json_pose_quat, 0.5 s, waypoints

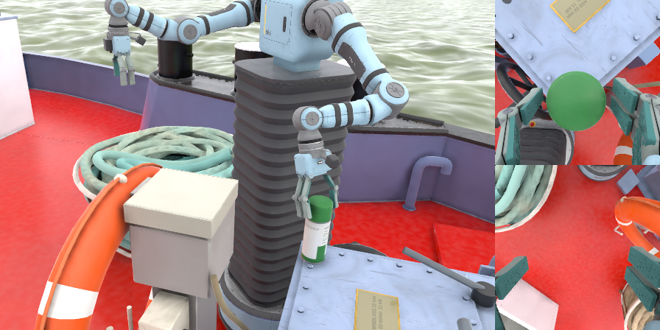R 552 -212 343, 0 0 -100, 0 100 0, 120. L 255 497 155, -2 36 -93, 100 6 0, 90. Camera 911 1217 715, -47 -78 -43, -87 50 5
{"right": {"position": [0.552, -0.212, 0.343], "rotation": [0.000, 0.001, -1.000, 0.000], "gripper": 0.120}, "left": {"position": [0.255, 0.497, 0.155], "rotation": [0.132, -0.675, -0.715, -0.123], "gripper": 0.090}}

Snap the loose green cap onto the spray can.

{"right": {"position": [0.552, -0.212, 0.342]}, "left": {"position": [0.255, 0.488, 0.216], "rotation": [0.135, -0.675, -0.715, -0.124], "gripper": 0.113}}
